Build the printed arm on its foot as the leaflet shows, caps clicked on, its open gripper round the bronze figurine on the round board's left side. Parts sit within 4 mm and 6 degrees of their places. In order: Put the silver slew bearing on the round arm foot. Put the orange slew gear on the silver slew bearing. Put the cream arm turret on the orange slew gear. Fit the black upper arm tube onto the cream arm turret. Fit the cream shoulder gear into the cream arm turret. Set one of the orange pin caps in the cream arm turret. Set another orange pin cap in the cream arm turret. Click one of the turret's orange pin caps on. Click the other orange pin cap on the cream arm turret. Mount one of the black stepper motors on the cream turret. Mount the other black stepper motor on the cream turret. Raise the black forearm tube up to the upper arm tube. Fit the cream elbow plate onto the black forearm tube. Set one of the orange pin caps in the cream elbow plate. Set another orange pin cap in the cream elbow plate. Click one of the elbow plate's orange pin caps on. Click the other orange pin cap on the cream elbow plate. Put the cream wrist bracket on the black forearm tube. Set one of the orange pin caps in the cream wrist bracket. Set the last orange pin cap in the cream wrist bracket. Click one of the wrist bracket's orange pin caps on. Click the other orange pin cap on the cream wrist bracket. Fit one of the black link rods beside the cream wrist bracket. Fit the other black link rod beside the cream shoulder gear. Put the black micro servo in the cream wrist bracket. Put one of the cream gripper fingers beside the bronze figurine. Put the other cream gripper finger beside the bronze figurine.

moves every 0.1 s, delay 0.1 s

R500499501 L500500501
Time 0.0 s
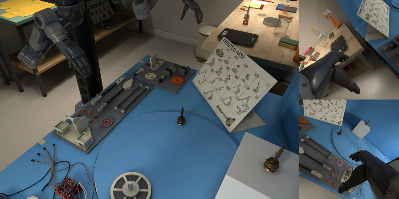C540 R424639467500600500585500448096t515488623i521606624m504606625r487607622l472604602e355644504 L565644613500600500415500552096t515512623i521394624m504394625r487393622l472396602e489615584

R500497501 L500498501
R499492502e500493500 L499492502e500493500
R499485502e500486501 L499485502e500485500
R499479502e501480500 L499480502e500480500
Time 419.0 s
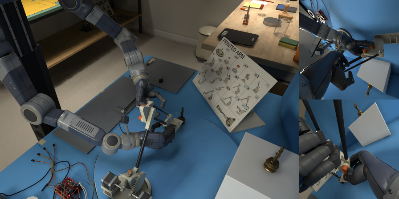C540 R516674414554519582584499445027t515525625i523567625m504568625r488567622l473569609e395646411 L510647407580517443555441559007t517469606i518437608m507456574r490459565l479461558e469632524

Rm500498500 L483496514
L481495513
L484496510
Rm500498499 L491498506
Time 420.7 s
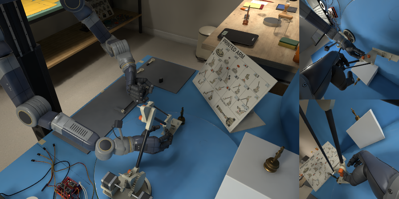C540 R510672405554519582584498445032t516526623i519566622m504579625r488579622l473581609e391647408 L500645429588528462546460579007t517469606i518437608m507456574r490459566l478461560e444648534

Rt499491501 L496497528494487510500
Ri501505501 L496498529494486511500
L496498529494486511500
L495497528494486510500
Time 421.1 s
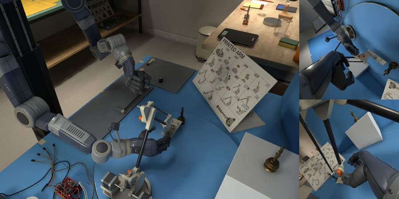C540 R509671403554519582584498445048t515516624i521578625m504579625r488579622l473581609e391647408 L499644442589540477534476591007t517469606i518437608m507456574r490459566l478461560e429653533

L495497528494486510500
R499499500499500500500 L496498529494487510500
L496498529494487511500
L496497529494486511500
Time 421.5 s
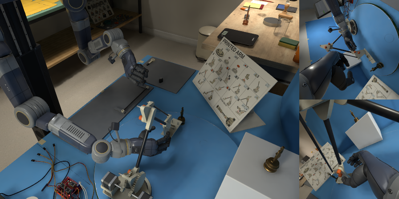C540 R509671403554520582584498445048t515515624i521578625m504579625r488579622l473581609e391647408 L497644455584553491518489598007t517469606i518437608m507456574r490459566l478461560e414655526

L497497529494486510500
L496498529494486510500
L496498530494486511500
L497498529494487511500
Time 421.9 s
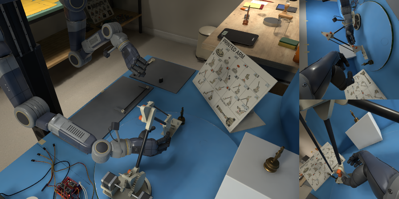C540 R509671403554520582584498445048t515515624i521578625m504579625r488579622l473581609e391647408 L496643468575566502498500600007t517469606i518437608m507456574r490459566l478461560e406655521

L497498529493487510500
L497497530493486510500
L497497530494486511500
L497498530494487511500
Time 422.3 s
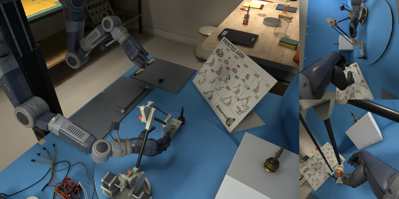C540 R509671403554520582584498445048t515515624i521578625m504579625r488579622l473581609e391647408 L494642482563577509476508597007t517469606i518437608m507456574r490459566l478461560e406655520

L497498530494487510500
L497498530494487510500
L497498530494487511500
L497498530494486511500
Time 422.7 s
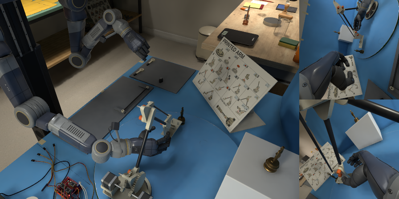C540 R509671403554520582584498445048t515515624i521578625m504579625r488579622l473581609e391647408 L493642495547587512456512589007t517469606i518437608m507456574r490459566l478461560e411655523

L498498530494486511500
L498498530494487511500
L497498531494487510500e514497522
L497498531494487510500e513497522
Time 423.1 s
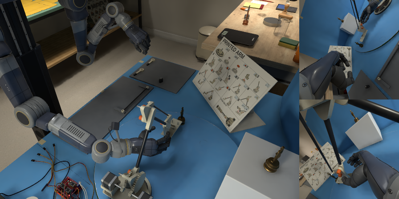C540 R509671403554520582584498445048t515515624i521578625m504579625r488579622l473581609e391647408 L492641508529595511437511577007t517469606i518437608m507456574r490459566l478461560e417655531

R499499501 L497499531494487511500e513496520
L497498530494487511500
L497498529494487510500
L498499526495488509500
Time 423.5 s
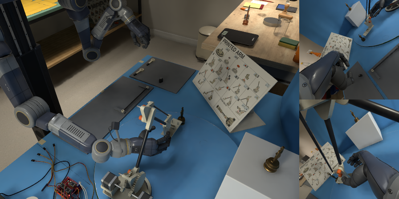C540 R509671404554520582584498445048t515515624i521578625m504579625r488579622l473581609e391647408 L490641522512599506421506561007t517469606i518437608m507456574r490459566l478461560e422653538

L498499522496490508500
L498499516497493506500
L498499510498496503500
L498499505499498501500
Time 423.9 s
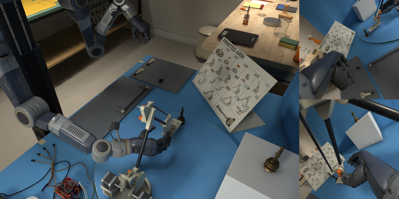C540 R509671404554520582584498445048t515515624i521578625m504579625r488579622l473581609e391647408 L489641530501600500413501550007t517469606i518437608m507456574r490459566l478461560e424652543

hold
hold
hold
R499497499499500501500
R498494499497500502500
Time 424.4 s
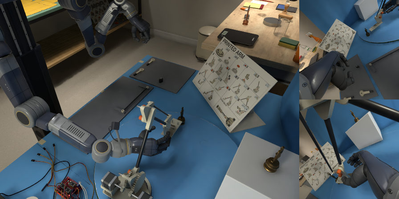C540 R509671403554521582584498445048t515515624i521578625m504579625r488579622l473581609e390647408 L489641531500600500413500549007t517469606i518437608m507456574r490459566l478461560e424652543

R493492502495500503500e488503496
R487490506493500505500
R478488511492500506500 L499499500
R470486516491501506500
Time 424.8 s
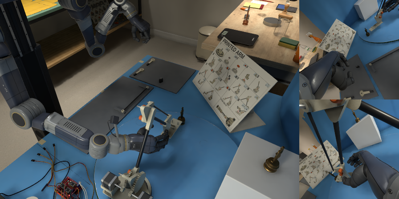C540 R505668405552531579584499445048t515515624i521578625m504579625r488579622l473581609e382650408 L489641531500600500413500549007t517469606i518437608m507456574r490459566l478461560e424652543

R463485521490501507500
R459484523489500508500
R458482524488500508500
R458481524488500509500
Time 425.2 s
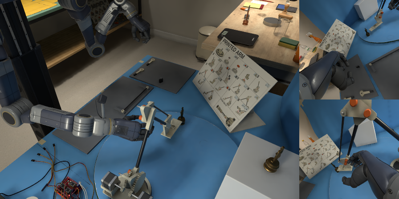C540 R487661415549551571583499444048t515515624i521578625m504579625r488579622l473581609e368655420 L489641531500600500413500549007t517469606i518437608m507456574r490459566l478461560e425652543

R459481523487500510500
R460481522486500511500
R464483520488500510500
R470487516490500508500
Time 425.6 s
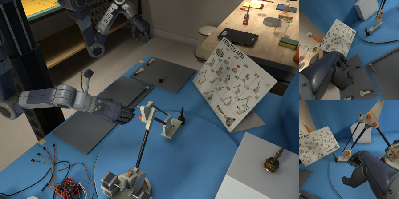C540 R469653424541571558581500442048t515515624i521578625m504579625r488579622l473581609e360656429 L489641531500600500413500549007t517469606i518437608m507456574r490459566l478461560e425652543

R478491512493499506500
R486494508495499504500
R493498504
R497500501
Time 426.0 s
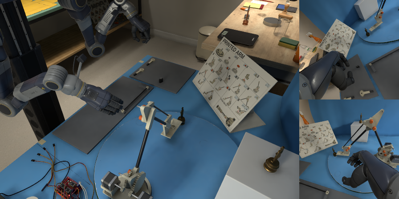C540 R463651428537577552581500442048t515515624i521578625m504579625r488579622l473581609e359655431 L489641531500600500413500549007t517469606i518437608m507456574r490459566l478461560e425652543

hold
hold
B500504502
B500515508
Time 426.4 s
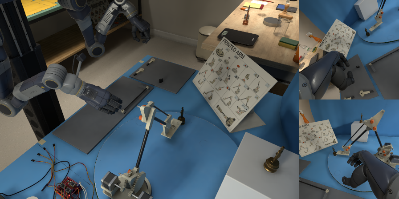C540 R463651428536577552582501442048t515515624i521578625m504579625r488579622l473581609e359655431 L489641531500600500413500549007t517469606i518437608m507456574r490459566l478461560e425652543

B500530515
B501542520
B501548523
B500546523
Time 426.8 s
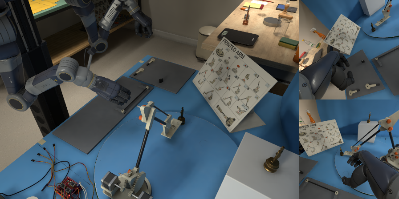C540 R477651452532577554586501448048t515515624i521578625m504579625r488579622l473581609e370655445 L496641557500600500410500543007t517469606i518437608m507456574r490459566l478461560e429652561

B500538519
B501524512
B500509505
hold
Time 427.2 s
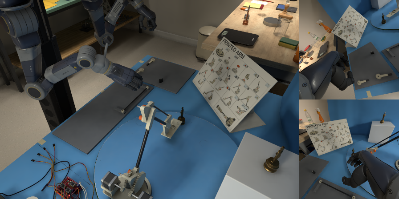C540 R482651463531577555587501451048t515515624i521578625m504579625r488579622l473581609e377655456 L498641568500600499408500540007t517469606i518437608m507456574r490459566l478461560e432652573

hold
hold
hold
hold
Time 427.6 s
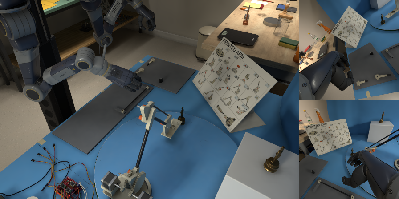C540 R481651462531577555587501451048t515515624i521578625m504579625r488579622l473581609e377655455 L497641567500600500408500540007t517469606i518437608m507456574r490459566l478461560e432652573

hold
hold
hold
Rt500499500i500502500m500499500
